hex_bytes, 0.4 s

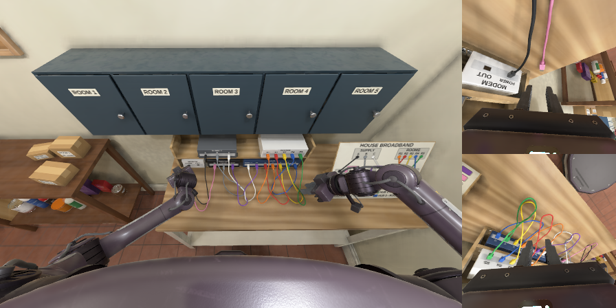R 308 585 275, -32 89 32, -71 0 -70, 25. L -273 680 406, -47 67 58, -77 1 -64, 28. Base. Head 0 52. Camera 768, 0 79 61, 100 0 0

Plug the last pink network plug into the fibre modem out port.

800800800800800800C5E81C8338477DC8027E8BEE800800800800800
